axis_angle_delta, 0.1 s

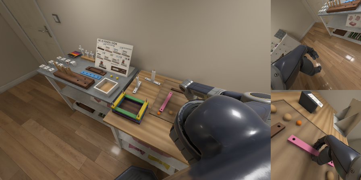R 194 -621 21, 0 0 -100, -88 -47 1, 19, tips 14 29 124, 24 62 125, 6 63 125, -10 40 63, -21 39 57. L 386 410 251, 0 0 -100, -99 -17 0, 32, tips 15 -23 124, 23 -70 125, 7 -70 125, -10 -40 66, -22 -39 59. Base. Head -34 46. Camera 98 -46 651, 57 -39 -72, -56 -83 0

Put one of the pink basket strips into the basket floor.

right position: 0.1 0.1 0.6; rotation: 0.63 -0.30 0.71 0.4; gripper: 0.4; thumb: 0.2 2.1 -0.7; index: -0.2 -1.1 -0.4; middle: 0.0 -0.9 -0.4; ring: 0.0 0.0 -0.2; little: 0.1 0.1 -0.2
left position: 0.0 0.0 0.0; gripper: 3.2; thumb: 0.0 0.0 0.0; index: 0.0 0.0 0.0; middle: 0.0 0.0 0.0; ring: 0.0 0.0 0.0; little: 0.1 0.0 -0.1
base: 0.0 0.0 0.0
